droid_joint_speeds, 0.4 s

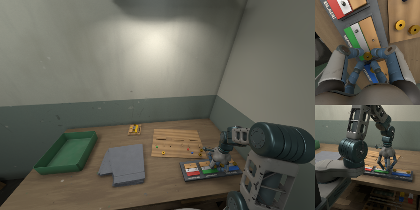R joints 79 -56 14 129 0 36 45, 369 -278 64, 0 0 -100, 38 -92 0, 33, tips 0 -26 158, 26 0 158, 0 26 158, -27 0 158. Torso joints 577. Base. Camera 29 152 773, 85 -10 -52, -12 -99 0

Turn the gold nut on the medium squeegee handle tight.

[-0.01, 0.01, 0.05, 0.01, 0.00, -0.05, 0.00, 0.79, 0.000, 0.000, 0.000, 0.000, 0.000, 0.000, 0.000, 0.000, 0.000, 0.000, 0.000, 0.000, 0.000, 0.000, 0.000, 0.000]
